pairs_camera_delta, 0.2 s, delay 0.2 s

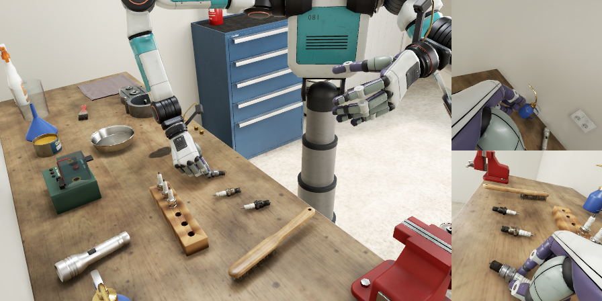R -59 68 1087, 47 74 49, 11 50 -86, 0, tips 23 35 123, 22 57 122, 6 30 89, -8 25 78, -18 28 74. L 202 -114 663, -91 12 39, 22 -67 71, 93, tips 15 10 122, 21 -103 119, 4 -105 123, -13 -106 119, -28 -101 98. Camera 621, -7 -86 -51

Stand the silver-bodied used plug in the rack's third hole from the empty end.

R: position x=-3 y=-11 z=-10 rotation rx=-0.3 ry=-0.9 rz=+2.4 thumb thumb_x=+1 thumb_y=+7 thumb_z=-2 index index_x=-1 index_y=-7 index_z=-2 middle middle_x=+0 middle_y=+0 middle_z=+1 ring ring_x=-1 ring_y=+0 ring_z=-1 little little_x=+2 little_y=+0 little_z=+0 | L: position x=+0 y=+0 z=+0
